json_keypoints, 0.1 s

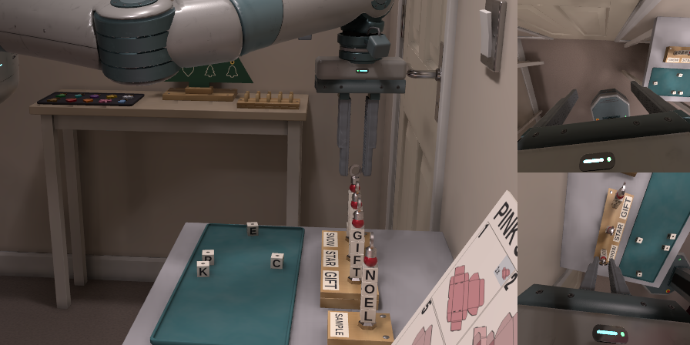R 727 -377 146, 0 0 -100, -100 8 0, 24. L 691 -3 314, 0 0 -100, 0 -100 0, 128. Camera 485 -1440 468, 8 95 -29, 100 -9 0
{"right": {"points": [727.8, -377.2, 265.6, 749.1, -379.2, 145.5, 705.6, -375.5, 145.6]}, "left": {"points": [690.9, -3.6, 433.8, 690.8, -77.4, 313.6, 690.5, 70.6, 313.9]}}

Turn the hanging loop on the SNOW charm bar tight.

{"right": {"points": [728.2, -376.9, 265.7, 746.3, -365.6, 145.7, 709.3, -388.7, 145.8]}, "left": {"points": [691.0, -3.6, 433.5, 691.0, -77.4, 313.5, 690.8, 70.6, 313.6]}}
